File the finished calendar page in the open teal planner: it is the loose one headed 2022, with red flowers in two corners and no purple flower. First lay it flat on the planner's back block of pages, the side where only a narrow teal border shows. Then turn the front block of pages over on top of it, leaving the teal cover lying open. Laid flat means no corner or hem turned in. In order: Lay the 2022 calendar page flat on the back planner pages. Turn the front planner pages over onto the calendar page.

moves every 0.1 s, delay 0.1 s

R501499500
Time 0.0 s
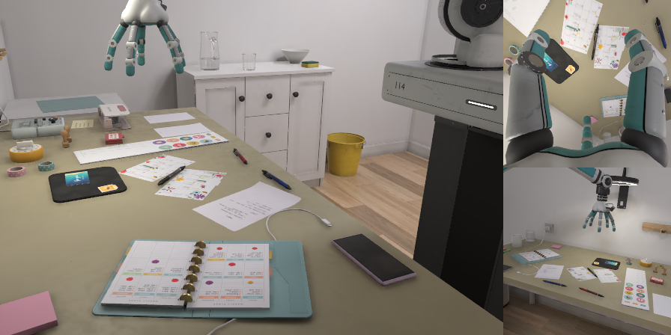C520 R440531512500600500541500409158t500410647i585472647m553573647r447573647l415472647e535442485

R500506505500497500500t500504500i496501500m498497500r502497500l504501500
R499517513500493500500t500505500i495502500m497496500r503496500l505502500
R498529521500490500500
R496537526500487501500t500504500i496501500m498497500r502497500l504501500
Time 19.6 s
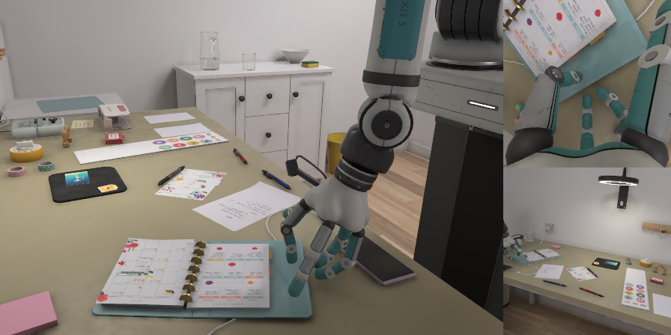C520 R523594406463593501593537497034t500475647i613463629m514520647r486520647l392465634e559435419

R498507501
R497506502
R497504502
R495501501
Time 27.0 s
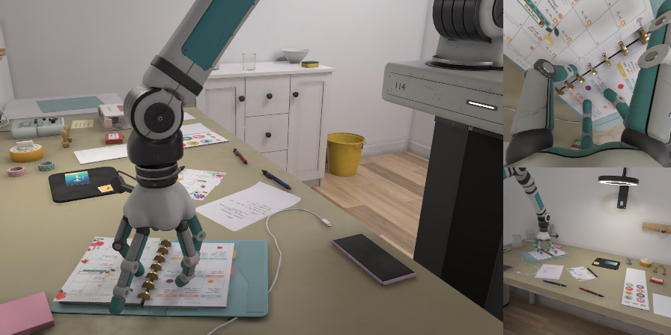C520 R466595402500600500600500497060t500462647i613463629m523531647r478531647l387463629e529458432

R508499500
R511499500
R515499501
R517499501t500502499
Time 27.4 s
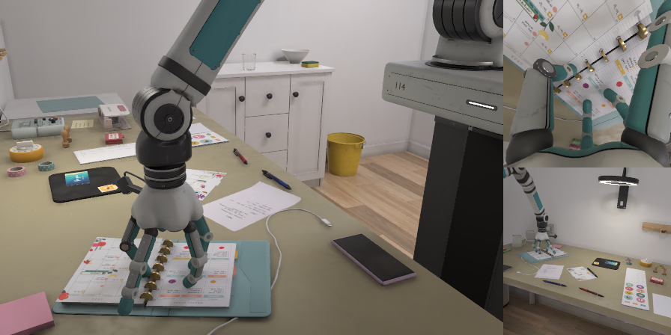C520 R469596401499600500600501497061t500461647i613463629m523531647r478531647l387463629e530456431

R518499500
R519499500
R517499500t500502499
R515499501
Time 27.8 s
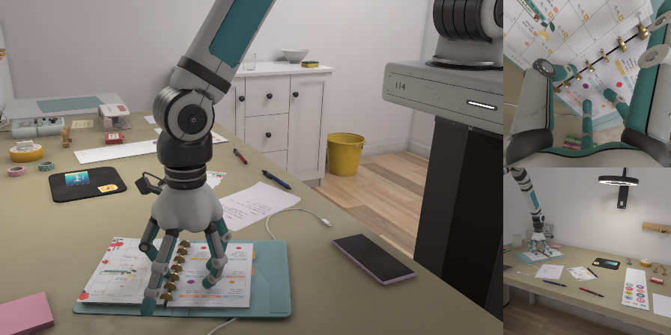C520 R477596401499600500600501497061t500461647i613463629m523531647r478531647l387463629e533452431

R512499501t500503500
R509499501
R506499501
hold
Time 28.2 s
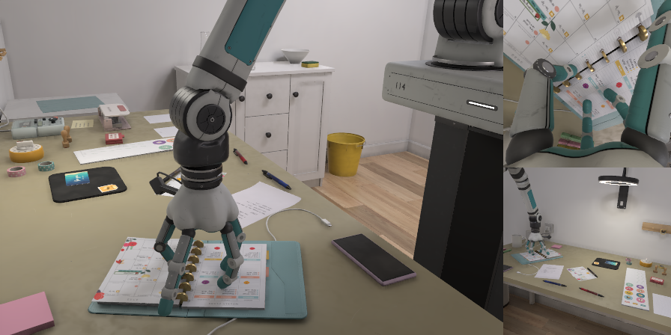C520 R482595401499600500600501497060t500462647i613463629m523531647r478531647l387463629e535450430

R500497501
R499493501
R499488501t500501499
R501485501t500499500
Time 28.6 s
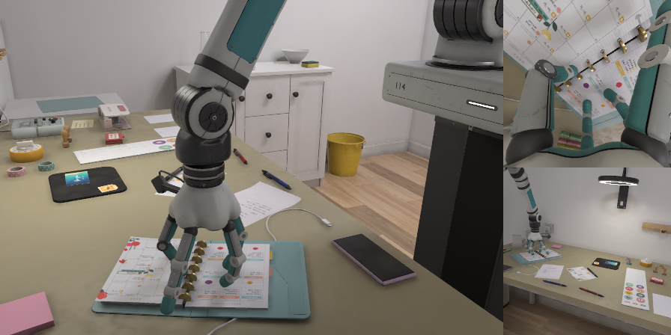C520 R483594401500600500600500497059t500463647i613463629m523531647r478531647l387463629e536449430

R501489501
hold
Rt500499500
hold
R501498501
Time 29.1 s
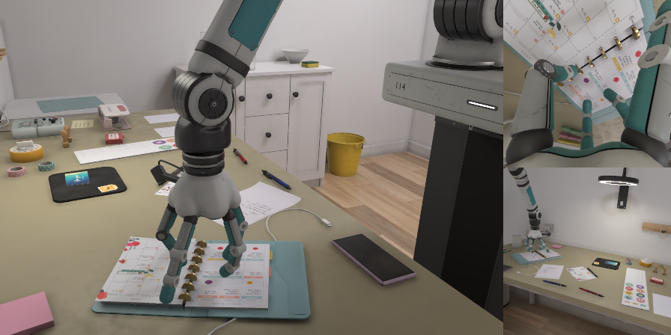C520 R483590401500600500600500497060t500462647i613463629m523531647r478531647l387463629e537447431

R506494501500500502500
R511490500500500504500
R517488500500499507500
R521489500500499508500
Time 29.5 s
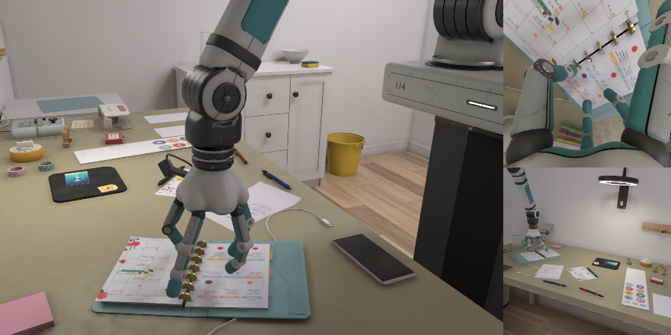C520 R486588401495600500600505497060t500462647i613463629m523531647r478531647l387463629e540444431

R523491500500500508500
R524493499500499508500
R525494500500499508500
R525496500500499508500
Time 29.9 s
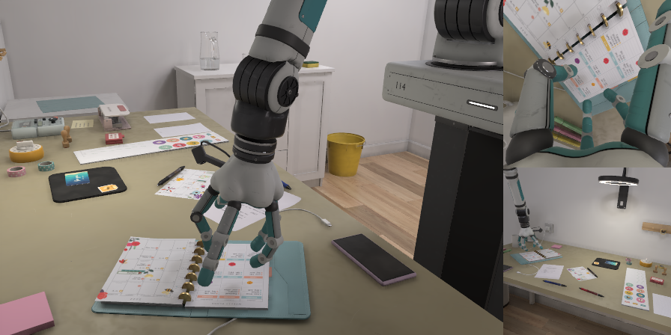C520 R496584400483598500598517499060t500462647i613463629m523531647r478531647l387463629e548436430

R522498500500500507500
R519499500500500506500
R517500500500500505500
R517501500500500505500
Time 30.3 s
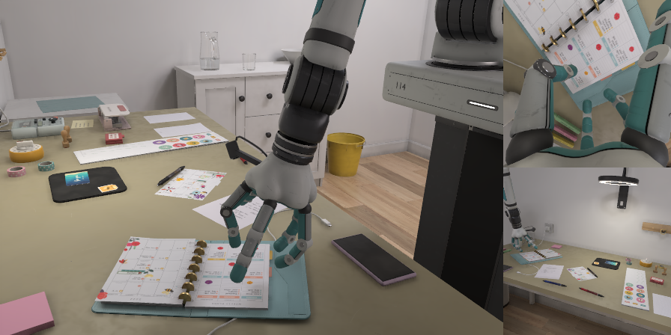C520 R505584400472596500596528500060t500462647i613463629m523531647r478531647l387463629e555431429

R517502500500499506500
R517503500500499506500
R520505500500500504500
R521508500500500503500
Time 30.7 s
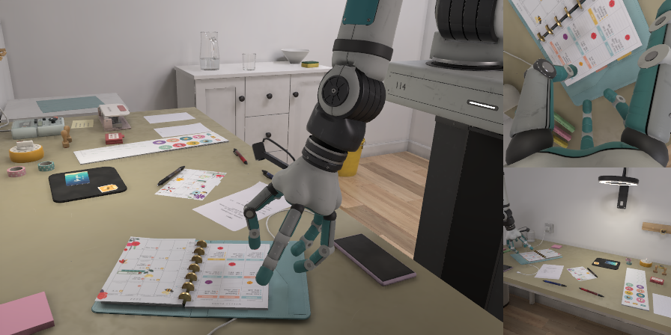C520 R512585399465594500594535501060t500462647i613463629m523531647r478531647l387463629e559431425

R520512500
R517514500
R510513500
R504512501
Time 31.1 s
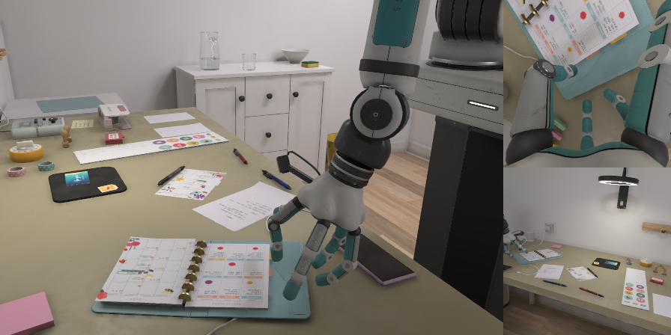C520 R520591399463593500593537501060t500462647i613463629m523531647r478531647l387463629e561433420

R500510501
R498509501
R496506502
R496503502
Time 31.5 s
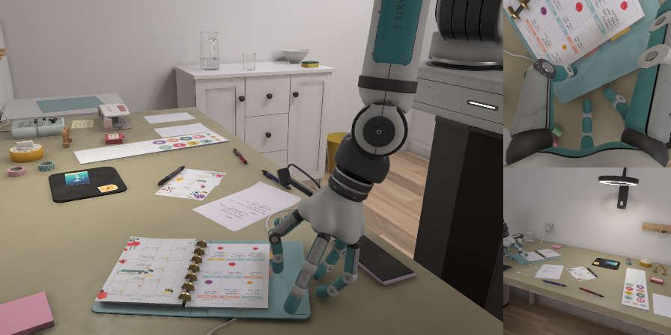C520 R520595399463593500593537501060t500462647i613463629m523531647r478531647l387463629e558437417

R495500501
R495499501
hold
hold
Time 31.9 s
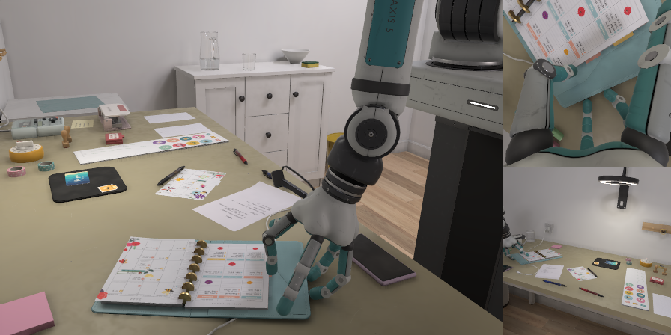C520 R518596399463593500593537501060t500462647i613463629m523531647r478531647l387463629e557438417

R500499501500500501500
R500499501500498502500
R500499501500497503500
R500498501501498505500m500498500
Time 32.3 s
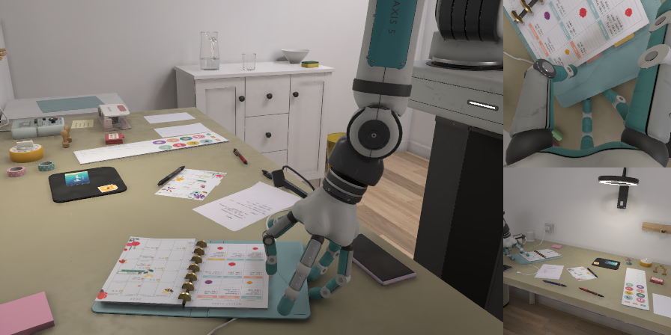C520 R518596399461592499592539503061t500462647i613463629m522532647r478531647l387463629e557438417

R500497500503499508500
R501496498507500509500m500498499
R501495498510500509500
R501495498512499510500m499498499
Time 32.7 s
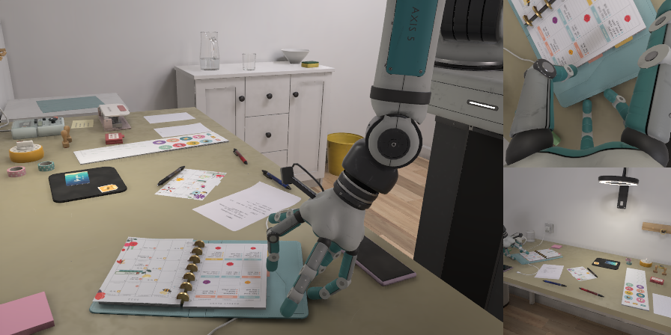C520 R517594398451587506587549507061t500462647i613463629m523532647r478531647l387463629e560440413

R501495499513499510500
R500495498513502509500m500498500
R499496498513504508500
R497497499512508506500m500497500
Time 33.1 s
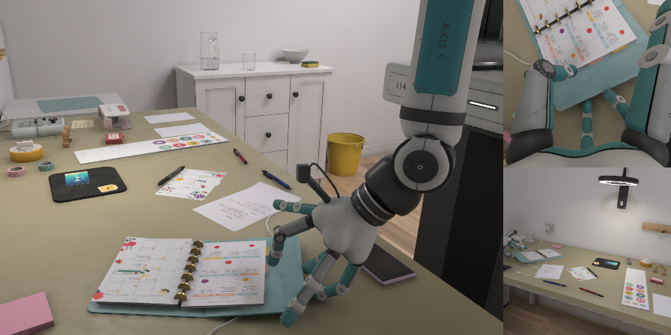C520 R517592398440576523580558516060t500462647i613463629m522531646r478531647l387463629e565444405

R496497501509512505500
R495497501505515503500
R495498502503516502500
R495498503502517502500
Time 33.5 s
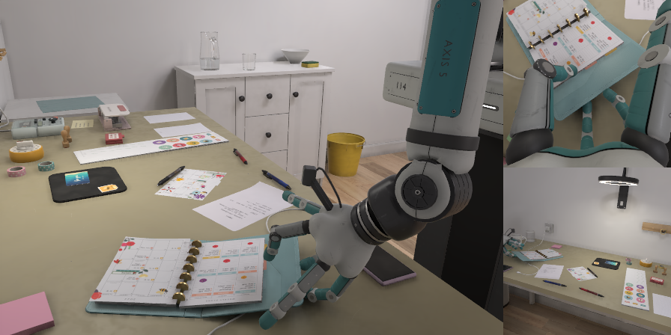C520 R515591398442569543579561508060t500462647i613463629m522530647r478531647l387463629e566450399

R495497503500516502500
R498495504494513504500m500499500
R500493506488508506500
R501494507485503507500m500501500
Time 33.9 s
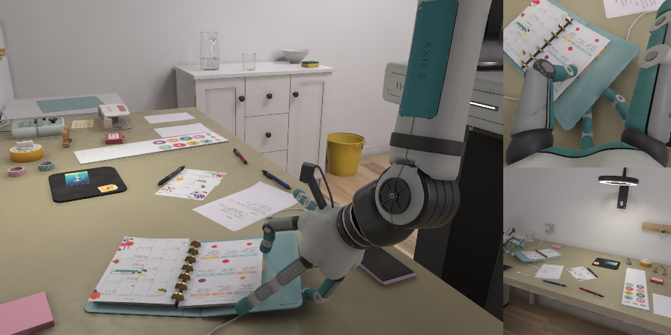C520 R514590399449569551575565488060t500462647i613463629m522529647r478532647l387463629e564452399

R501496506486499507500
R501498504491498504500m500502500
R501499502r500498499
hold
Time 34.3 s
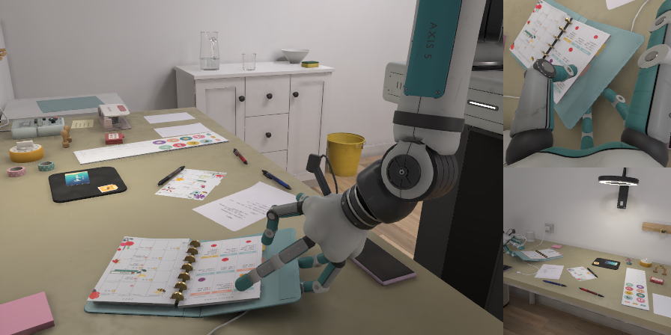C520 R514589401444573539570567477061t500462647i613463629m522530647r477532647l387463629e565446403

hold
R500497504494497503500t500501500m500499500
R498495507489493506500t500504499i499501501m498496499r502497499l502501502
R497491507490489504500t500509497i496501504m495493498r505493498l505502504
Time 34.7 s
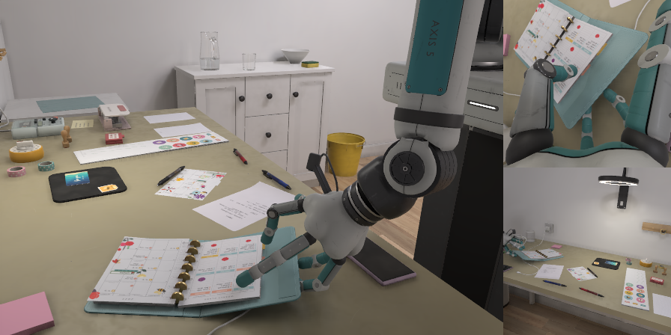C520 R513588402440573533569568475060t500463646i613463629m522531647r477531646l387463629e565445404

R495489504494486502500t500509497i493502506l506502505
R493488503497485501500t500510496i494502505m494492497r507491497l506502505
R493488503499485500500t500505498i494502505m497496498r504495498l506502505
R493487503500486500500t500504498i494502505m497496498r504495498l506502505
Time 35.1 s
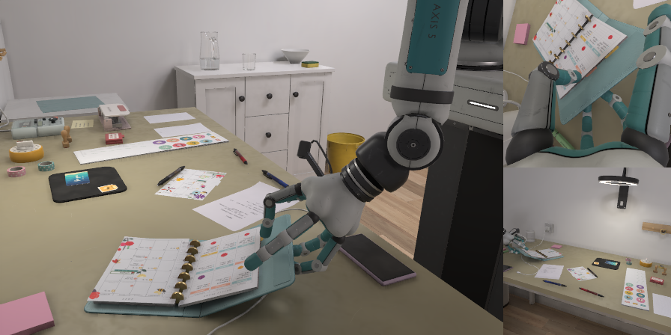C520 R511584402433573514572568485041t500473643i607465634m517523644r482524644l393465634e564439410

R493486503500488500500t500500501i494502505m500500499r501499499l506502504
R493487503500492499500t500501500i494502504m499499499r501498499l506502504
R492487503500496499500t500499501i495502503m501500500r499500500l507502504
R493488503500499498500t500501499i498501501m499499500r501499499l507502504
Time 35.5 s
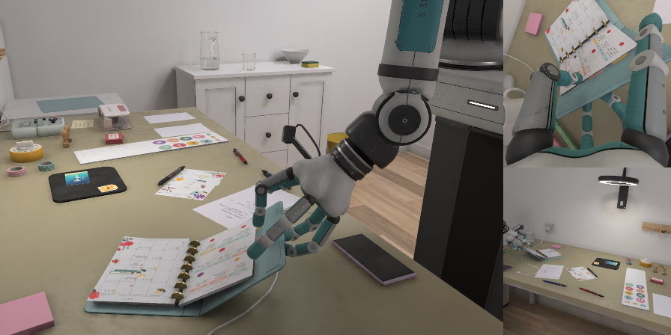C520 R507578403433574504574567496037t500475643i600467640m515522643r484522643l400468639e563433418

R494490502499500498500t500499500i495502503m501500500r500501500l507502504
R494491501499500498500t500501499i494502503m499499499r501499499l507502504
R495493502500500498500t500499500i494502504m501500500r499500500l507502503
R496494501500500497500t500501500i496501502m499498500r501498500
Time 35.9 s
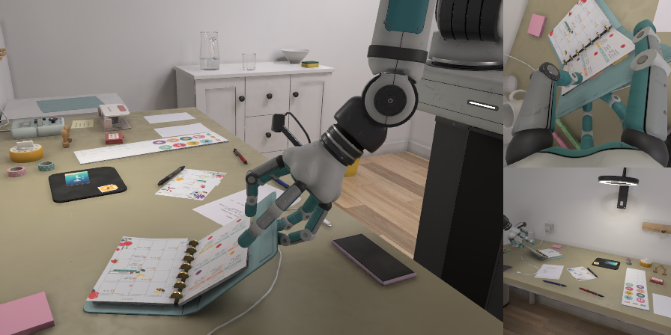C520 R505575403435576503576565496037t500475642i594469643m515522643r484522643l408470644e564429423

R498496501500500496500t500502500i497501502m499498500r501498500l502501501
Rt500506499i499500500m496494499r504495499
Rt500506498i499500500r504494498
Rt500506498m496494498r504494498
